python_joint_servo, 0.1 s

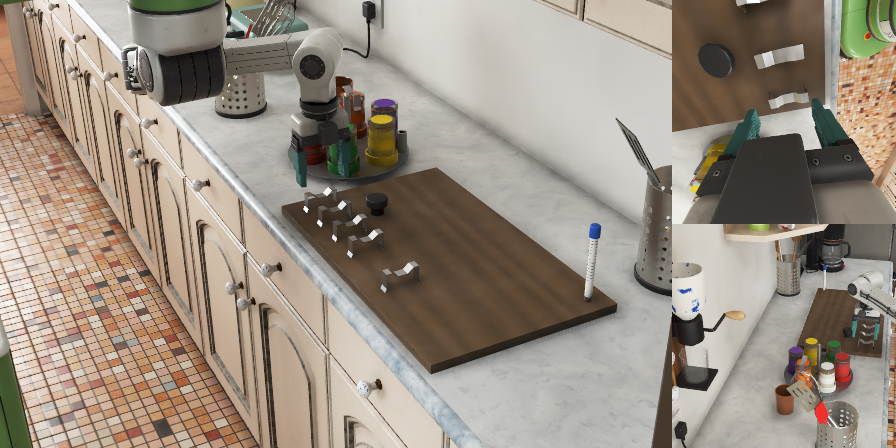R joints -91 71 94 128 -72 -99 54, 609 129 980, 1 0 -100, -100 2 -1, 75. Torso joints 490. Base. Camera -71 -1427 1824, 36 79 -49, 90 -43 -3
arm.servo_j([-1.580, 1.232, 1.640, 2.243, -1.253, -1.722, 0.943])
arm.gripper.move(0.075)
torso.move(0.490)
base.move(0.000, 0.000, 0.000)

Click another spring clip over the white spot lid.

arm.servo_j([-1.586, 1.219, 1.662, 2.255, -1.237, -1.725, 0.915])
